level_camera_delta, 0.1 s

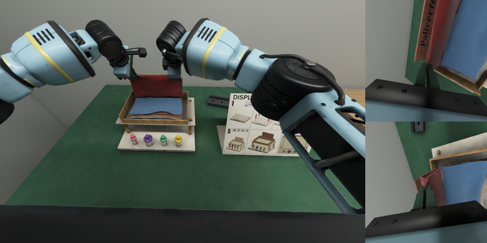R -28 275 526, 1 82 57, -2 57 -82, 4. L -222 272 528, 0 82 58, -2 58 -82, 6. Base. Camera 1371, 0 74 67, 100 0 0

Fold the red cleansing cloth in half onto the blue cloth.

R500504499500500500496 L501504498500500500501 B500500500
